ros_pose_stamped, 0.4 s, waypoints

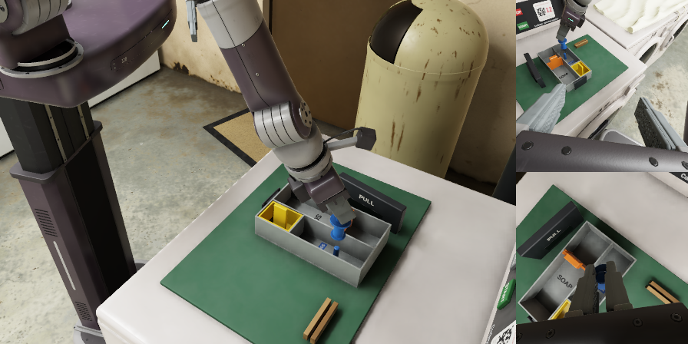R 567 -188 143, 43 24 -87, 49 -87 0, 14. L 275 60 316, 32 -75 -58, -93 -37 -4, 94. Camera 578 -749 680, -21 74 -64, 96 27 0
right_pose: {position: {x: 0.5665, y: -0.1883, z: 0.1428}, orientation: {x: -0.935, y: -0.245, z: -0.249, w: 0.064}}
right_gripper: {position: 0.0144}
left_pose: {position: {x: 0.2745, y: 0.0600, z: 0.3156}, orientation: {x: 0.729, y: -0.507, z: 0.390, w: 0.245}}
left_gripper: {position: 0.0940}

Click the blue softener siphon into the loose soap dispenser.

right_pose: {position: {x: 0.5682, y: -0.1867, z: 0.1264}, orientation: {x: -0.934, y: -0.245, z: -0.253, w: 0.064}}
right_gripper: {position: 0.0000}
left_pose: {position: {x: 0.2749, y: 0.0600, z: 0.3155}, orientation: {x: 0.729, y: -0.507, z: 0.390, w: 0.245}}
